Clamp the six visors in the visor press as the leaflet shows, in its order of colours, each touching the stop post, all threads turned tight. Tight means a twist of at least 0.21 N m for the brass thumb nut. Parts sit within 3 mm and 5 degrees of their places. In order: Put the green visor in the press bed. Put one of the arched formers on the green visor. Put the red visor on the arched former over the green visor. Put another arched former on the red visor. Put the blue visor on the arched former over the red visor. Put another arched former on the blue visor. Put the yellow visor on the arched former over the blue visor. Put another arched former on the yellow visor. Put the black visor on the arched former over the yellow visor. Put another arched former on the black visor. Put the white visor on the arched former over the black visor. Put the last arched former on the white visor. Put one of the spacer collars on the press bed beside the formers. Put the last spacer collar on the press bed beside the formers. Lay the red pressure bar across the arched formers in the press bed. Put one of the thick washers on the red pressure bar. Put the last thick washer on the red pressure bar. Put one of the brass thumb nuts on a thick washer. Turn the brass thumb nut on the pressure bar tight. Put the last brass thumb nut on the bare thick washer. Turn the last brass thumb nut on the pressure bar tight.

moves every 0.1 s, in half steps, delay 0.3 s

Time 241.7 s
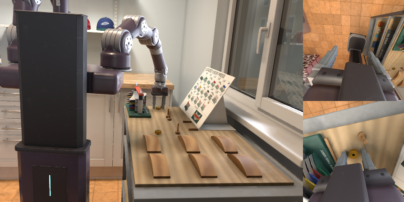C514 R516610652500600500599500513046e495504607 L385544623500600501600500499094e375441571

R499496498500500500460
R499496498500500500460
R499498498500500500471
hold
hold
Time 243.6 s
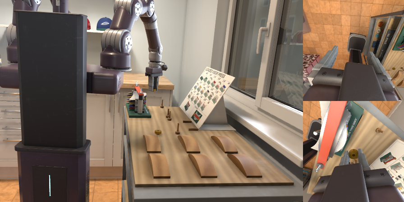C514 R505578636500600501562499578029e487469592 L385544623500600501600500499094e375441572

R464472447498430501500
R466476446498430501500
R466480446500430500500
R466488446500430500500
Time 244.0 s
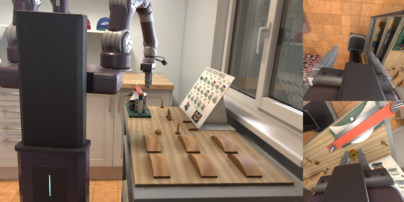C514 R498571625500600501515499599029e481460583 L385544623500600501600500499094e375441572

R467494448497432499500
R472498456497444499500
R479500469500458500500
R488500482500476500500
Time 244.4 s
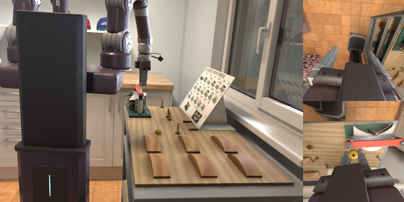C514 R491568614500600501464499593029e477454574 L385544623500600501600500499094e375441572

hold
hold
hold
hold
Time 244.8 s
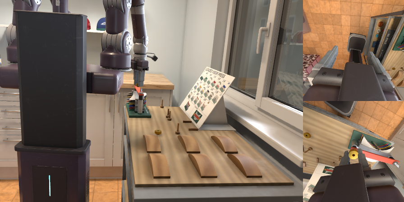C514 R486568607501600500437500577029e474452571 L385544623500600501600500499094e375441572

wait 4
R509502506500478500500
R516504513498456501500
R517508515500458500500
R512510511502470499500
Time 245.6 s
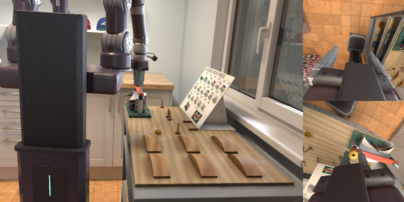C514 R486568608500600500435500576029e474452571 L385544623500600501600500499094e375441572

R505512504500484500500
R500512500
R498508497
hold
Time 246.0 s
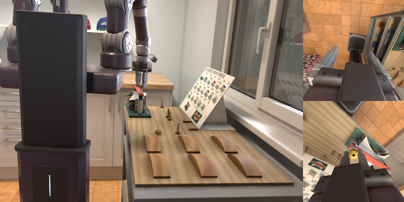C514 R490570611500600500417500556029e476454574 L385544623500600501600500499094e375441572

hold
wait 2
R498510497
R498520497
R498518497
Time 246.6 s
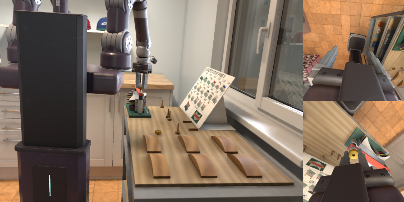C514 R490572611500600500417500555029e477456576 L385544623500600501600500499094e375441572

R499512498
hold
R498504497
hold
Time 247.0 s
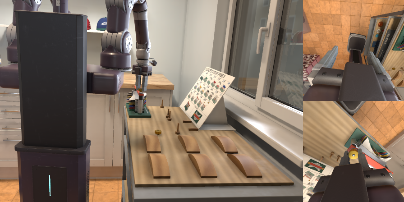C514 R490575611500600500417500555029e478458577 L385544623500600501600500499094e375441572

hold
R498504497500550500500
R498504497500600500500
R499504498500620500500
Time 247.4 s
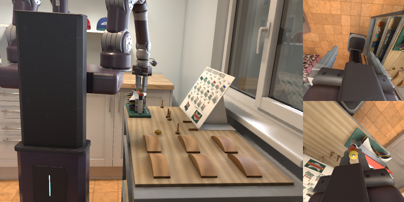C514 R490575611500600500417500555029e478458578 L385544623500600501600500499094e375441572

R499504498500620500500
R499504498500622500500
R499504498500622500500
R499504498500622500500
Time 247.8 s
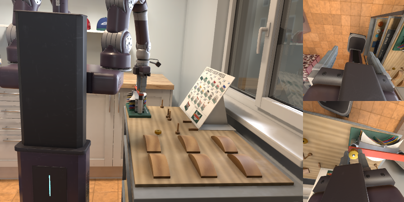C514 R490575611500600499460501592029e478458578 L385544623500600501600500499094e375441572

R500504500500622500500
R500504500500622500500
R500502500500622500500
R502502499500622500500
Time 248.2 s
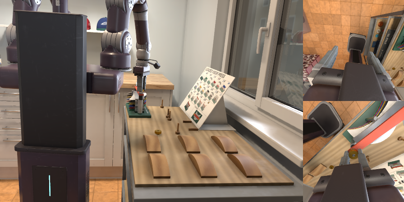C514 R490575611500600500546500589029e478458578 L385544623500600501600500499094e375441572

R502502499500622500500
R502502499500622500500
R502502499500622500500
R502502499500622500500
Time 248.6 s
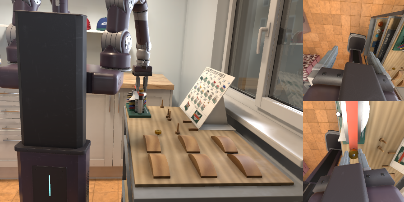C514 R490575611499600500598501520029e478458578 L385544623500600501600500499094e375441572

R501502497500622500500
R501502497500622500500
R501502497500622500500
R501502497500622500500e499504496 Le500498500
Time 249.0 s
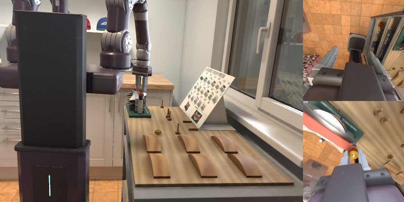C514 R490575611500600500577501436029e478457578 L385544623500600501600500499094e375441572

R501500497500622500500
R501500497500622500500
R499500496500622500500
R499500496500622500500
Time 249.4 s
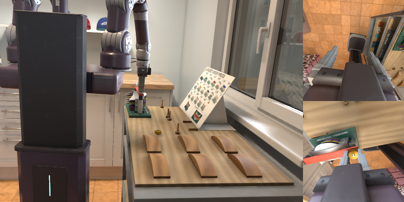C514 R490575611500600500498500400029e478457578 L385544623500600501600500499094e375441572

R499500496500620500500
R499500496500620500500
R499500496500612500500
R499500496500572500500
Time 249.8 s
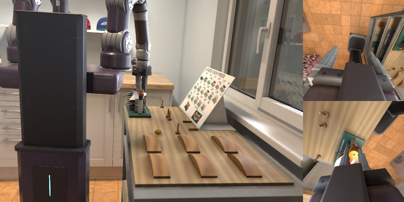C514 R490576611500600500421500439029e478457578 L385544623500600501600500499094e375441572

hold
R498500497500504500500
hold
hold
